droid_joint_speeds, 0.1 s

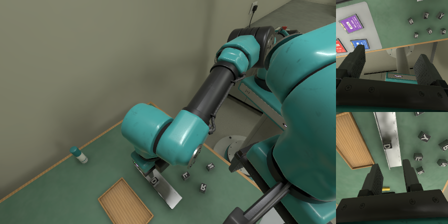R joints -28 75 36 -18 79 101, 787 98 940, 1 1 -100, -93 -37 -1, 40. L joints -9 29 87 -21 68 18, 648 276 1098, 0 0 -100, 0 -100 0, 94. Camera 812 281 1386, -23 -61 -76, -92 38 -2

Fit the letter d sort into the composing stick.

[0.00, 0.00, 0.00, 0.00, 0.00, 0.00, 0.57, 0.00, 0.00, 0.00, 0.00, 0.00, 0.00, 0.00]
